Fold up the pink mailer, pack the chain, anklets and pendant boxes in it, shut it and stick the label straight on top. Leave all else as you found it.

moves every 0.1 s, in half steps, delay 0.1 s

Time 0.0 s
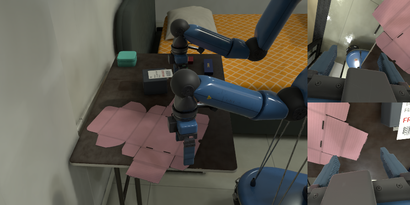C535 R521678548500600500485500599094e597644545 L516666423500600500485500599094e592632432

hold
R506498514510514504500 L500510496500514498500
R512498534528534508500 L500528490498536494500
R518498546538546510500 L500538488498548490500
R520494548540548512500 L498540486498552490500
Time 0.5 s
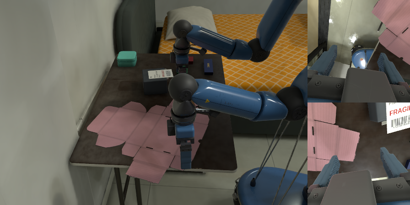C535 R522678552497599514502486599094e599645545 L516670422503600499503501600094e591632431

R520494550540550514500 L498538486498554492500
R520494550540550514500 L498538486496552492500
R522494548540548512500 L498538486496550492500
R522494544538546510500 L498536488498548492500
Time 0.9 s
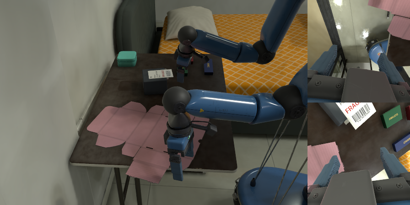C535 R527677563499590544541460582094e604646543 L515679419509599495542501591094e589630431

R518494532528534508500 L498524492498534494500
hold
L500500500500502500500
R500500500
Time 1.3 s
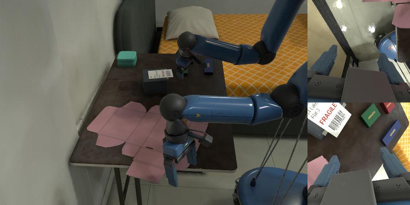C535 R530676569505581558557450565094e604646542 L515683417511599492559500580094e588629431

R500500500500500500500
R500494500 L500492500
R500480500e498482500 L500480500e500482500
R500464500e500464500 L500464500e500464500
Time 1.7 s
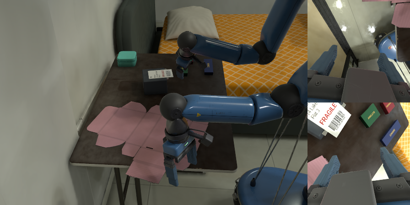C535 R530675569505581558557450565094e604646542 L515682417511599492559500580094e588629431

R500458500e500456500 L502458500e500456500
R502466500e500460500 L502464500e500460500
R502478500e502476500 L500478500e500476500
hold
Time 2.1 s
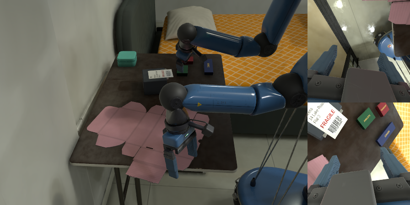C535 R530667569505581558557450565094e604638542 L515674417511599492559500580094e588621431

hold
L500500500
hold
hold
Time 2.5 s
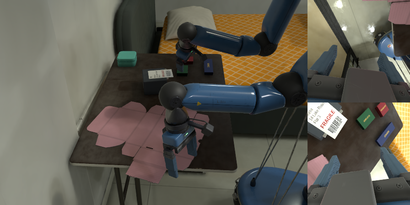C535 R530667569505581558557450565094e604637542 L515674417511599492559500580094e588620431

R506524448484494500460 L504522548502492504460
R510552394470488498460 L504548598504484508460
R514560374464488498460 L504556616504482510460
R516558374462488498500 L504554614504482510500
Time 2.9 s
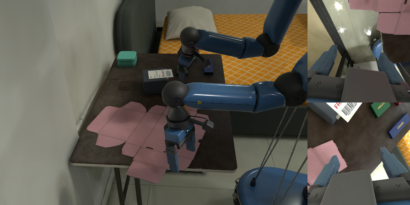C535 R531674554503589546553460575093e606638541 L516681431508600494553501585094e590622435

R514558372462486500460 L504554612506484510460
R514558372462486500460 L504550604506484510460
R516556374462488498460 L504542584506486508460
R514552380464488498460 L502528560504490506460
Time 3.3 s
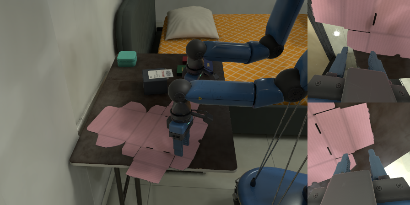C535 R534687526500598520545482588037e609638539 L517692455502600498542501591041e594625444

R512542402470490500470 L500514530502496502466
R510530430478494500500 L500504508
R506516462488496500500
R502504488494498500500
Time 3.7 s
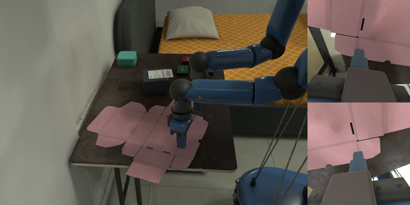C535 R536695507500600501539499592000e610638537 L517695460500600499539500592000e595625447

hold
hold
R498526500 L500524500
R498550500 L498548500
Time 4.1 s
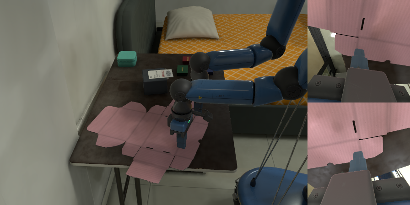C535 R536696507500600500539500592000e610638537 L517696460500600500539500592000e595625447

R498546502 L498546500
R500532502 L498532500
R500524500 L500526500
R502520500 L504522500
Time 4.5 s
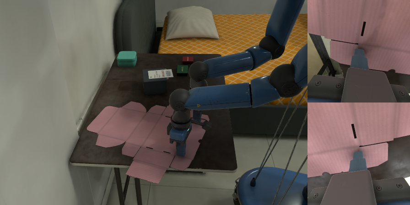C535 R536705507500600500539500592000e610638537 L516705460500600500539500592000e592623447

R506512502500498500500 L512512502500498502500
R514510506500494500500 L524510504500494500500
R526512514500488498500 L546510508500488498500
R538512520502482498500 L568510510500482498500
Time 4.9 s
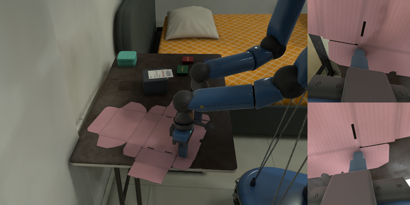C535 R537706508499600500536501593000e611638537 L519706461499600499536501593000e594624447

R548512526502478498500 L586510512500478498500
R554510530500476498500 L596510516500476498500
R552510530500474500500 L598510518502474498500
R546510528502474500500 L592510516502474498500
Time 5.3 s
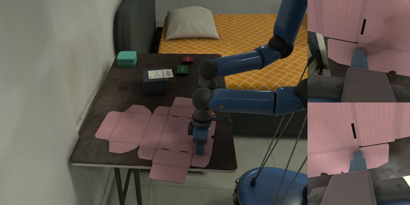C535 R546706513500600499520501598000e619640541 L537706464499600500519501598000e611634446

R540512524502478498500 L582510514500478496500
R534512520502480498500 L570510514500482496500
R530512516502486498500 L554510512500486496500
R524512512500492498500 L536510508500490498500
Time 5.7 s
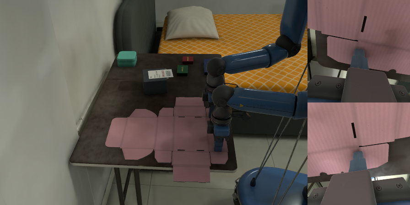C535 R553706517499600500504500600000e628641544 L552706467499600500504500600000e627639443

L524510504
R510512506502498498500
hold
hold
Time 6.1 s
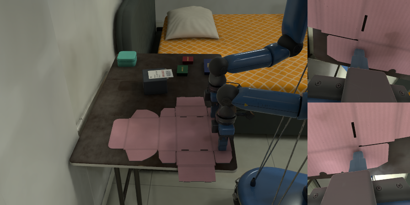C535 R555706517499600500501500600000e630641545 L555706467499600500501500600000e631639443

R512512506500496498500 L516510502500498498500
R518512510500494498500 L526512506500494498500
R520512512502494498500 L532512508500494498500
R520514510502494498500 L532512506500494498500
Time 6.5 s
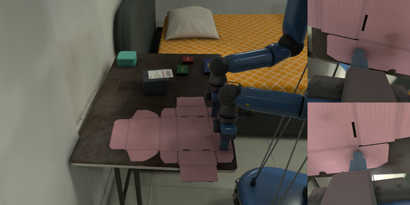C535 R556706518499600499498501600000e631640545 L557706468499600500498500600000e632639442

L522512504
R512514506
hold
hold
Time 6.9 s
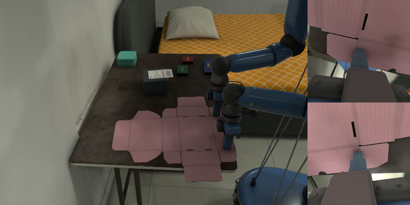C535 R557706519499600499496501600000e633640546 L559706469499600500496500600000e635640442

R504472506 L502470498
R492436510 L490434492
R454444520 L452444480500502500500
R424478532500502500500 L420480466
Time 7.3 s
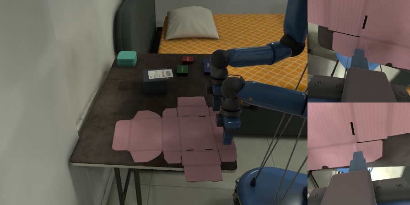C535 R556698520499600500496500600000e633641546 L557698467499600500496500600000e634640442

R408500536 L406500460500502498500
R404508538502502498500 L402506458
R406508538502502500500 L404508458498502500500
R410506538500502502500 L406506460498504502500
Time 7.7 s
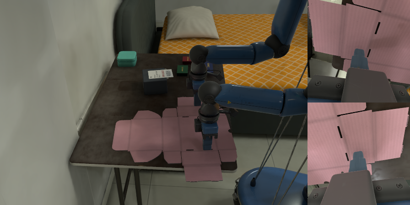C535 R535698529501600500498500600000e617640542 L536698458501600500498500600000e617636444

R412506538500502500500 L408506460
R414506536500504500500 L412506460500502502500
R428504530 L426504468500502500500
R446504522 L444504476
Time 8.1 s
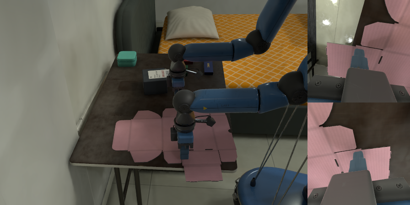C535 R516699537501600500500500600000e597635542 L516699450500600500500500600000e597626443

R472502512 L470502488
hold
hold
hold
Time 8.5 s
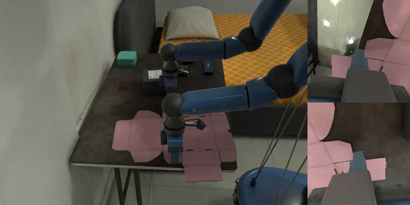C535 R511700539501600500500500600000e590632543 L511700447501600500500500600000e587620442

hold
hold
R498502500 L498502500
hold
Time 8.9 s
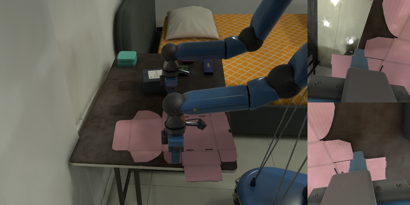C535 R511700539500600500500500600000e590632543 L511700447500600500500500600000e588620442

R500500498 L500500500
hold
hold
hold
